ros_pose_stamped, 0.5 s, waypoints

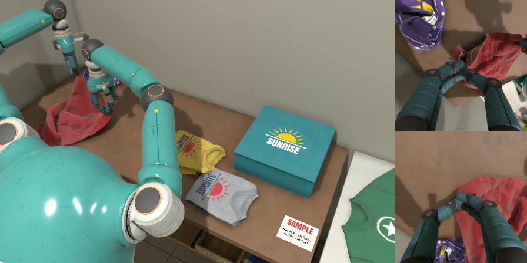R 443 224 90, -1 0 -100, -87 49 0, 0, tips 0 -6 145, 12 -1 145, -12 5 148. L 500 406 156, 0 -6 -100, -58 -81 5, 0, tips 0 5 144, 12 -2 146, -12 1 144. Base. Camera -275 -545 897, 64 35 -68, 48 -88 0
right_pose: {position: {x: 0.4425, y: 0.2241, z: 0.0895}, orientation: {x: 0.503, y: -0.865, z: 0.000, w: 0.004}}
right_gripper: {position: 0.0000}
right_thumb: {thumb_x: 0.0000, thumb_y: -0.0062, thumb_z: 0.1453}
right_index: {index_x: 0.0115, index_y: -0.0007, index_z: 0.1448}
right_middle: {middle_x: -0.0115, middle_y: 0.0051, middle_z: 0.1477}
left_pose: {position: {x: 0.5000, y: 0.4064, z: 0.1563}, orientation: {x: 0.952, y: -0.305, z: 0.009, w: 0.028}}
left_gripper: {position: 0.0000}
left_thumb: {thumb_x: 0.0000, thumb_y: 0.0053, thumb_z: 0.1436}
left_index: {index_x: 0.0115, index_y: -0.0015, index_z: 0.1458}
left_middle: {middle_x: -0.0115, middle_y: 0.0013, middle_z: 0.1438}
base: {forward: 0.0000, left: 0.0000, turn_left: 0.000}

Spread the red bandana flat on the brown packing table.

right_pose: {position: {x: 0.4413, y: 0.2147, z: 0.1094}, orientation: {x: 0.494, y: -0.869, z: 0.009, w: -0.014}}
right_gripper: {position: 0.0001}
right_thumb: {thumb_x: 0.0000, thumb_y: 0.0068, thumb_z: 0.1389}
right_index: {index_x: 0.0115, index_y: -0.0063, index_z: 0.1421}
right_middle: {middle_x: -0.0115, middle_y: -0.0073, middle_z: 0.1422}
left_pose: {position: {x: 0.4956, y: 0.4012, z: 0.1708}, orientation: {x: 0.951, y: -0.309, z: 0.024, w: 0.018}}
left_gripper: {position: 0.0009}
left_thumb: {thumb_x: 0.0000, thumb_y: -0.0058, thumb_z: 0.1377}
left_index: {index_x: 0.0115, index_y: 0.0092, index_z: 0.1403}
left_middle: {middle_x: -0.0115, middle_y: 0.0074, middle_z: 0.1406}
base: {forward: 0.0000, left: 0.0001, turn_left: 0.000}
